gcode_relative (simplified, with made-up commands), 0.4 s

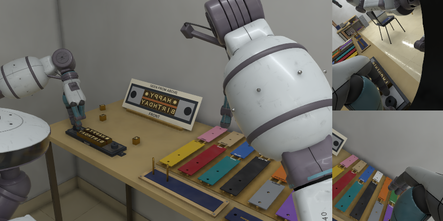R 650 -320 287, 0 0 -100, 100 0 0, 119, tips 21 -14 152, 30 130 154, 6 130 155. L 664 375 41, -1 -1 -100, 22 98 -1, 14, tips 21 -34 153, 23 -83 155, 9 -55 79. Base. Camera 24 -617 562, 71 59 -38, 64 -77 1

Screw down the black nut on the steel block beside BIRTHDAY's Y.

T2 G91 G1 X-0.7 Y1.3 Z-0.1 A0.1 B0.2 C43.4 S15.3
T2 M100 (index) 0.3 1.1 0.0
T2 M100 (middle) 0.0 1.0 10.0
